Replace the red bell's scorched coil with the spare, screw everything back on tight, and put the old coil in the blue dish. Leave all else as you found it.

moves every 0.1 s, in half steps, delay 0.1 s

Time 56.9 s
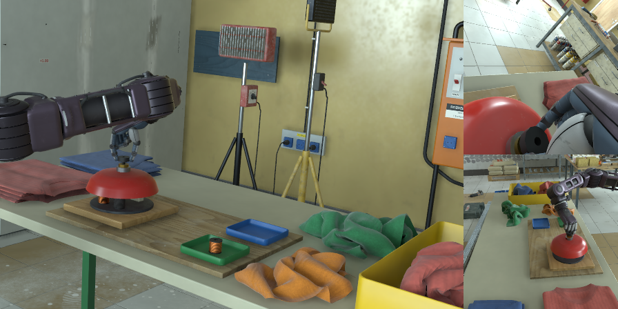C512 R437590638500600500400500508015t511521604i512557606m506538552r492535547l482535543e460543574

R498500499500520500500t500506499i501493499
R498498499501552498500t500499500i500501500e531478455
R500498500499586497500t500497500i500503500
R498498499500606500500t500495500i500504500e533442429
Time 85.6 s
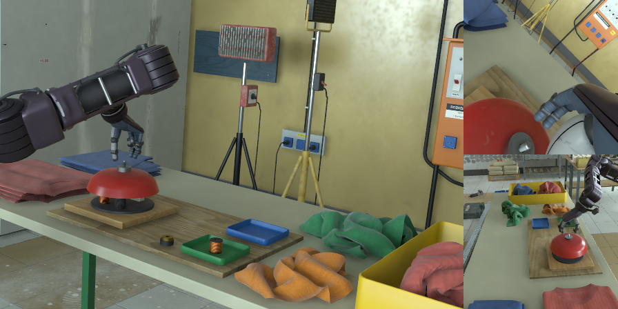C512 R438589639500600500559500581050t512508605i520570605m505570605r491533555l482533550e461528565

R498534499
R498538499t500504500m500495500
R496530498t500504500i500495500m500495500
R496516500t500504500i500495500m500495500
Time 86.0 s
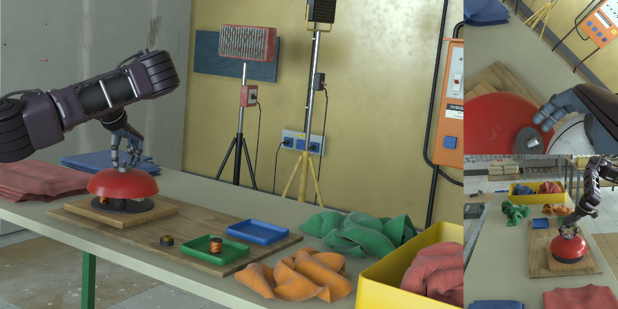C512 R438595639500600500559500581041t513512605i520566606m505565605r491533555l482533550e462532566

Rt500504500i500495500m500495500
Rt500505500i500494500m500495500
Rt500505500i500494500m500495500
Rt500501500i500494500m500495500
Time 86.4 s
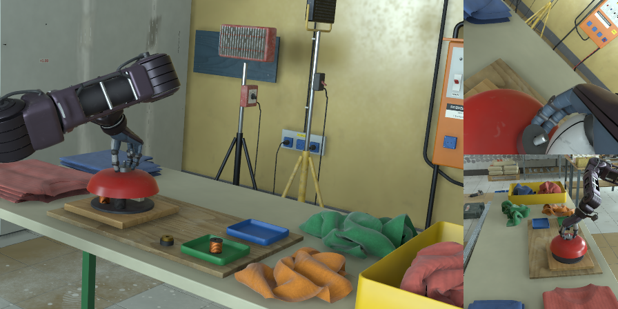C512 R438596639501600500559500581032t513516605i520560606m505561605r491533555l482533550e462532567

Ri500499500m500495500
Rt501515497i499492498m500494498r500500499l500500499
Rt503530490i499486495m500488495r500500498l500500498
Rt504540483i498480493m499483492r500500497
Rl501500498
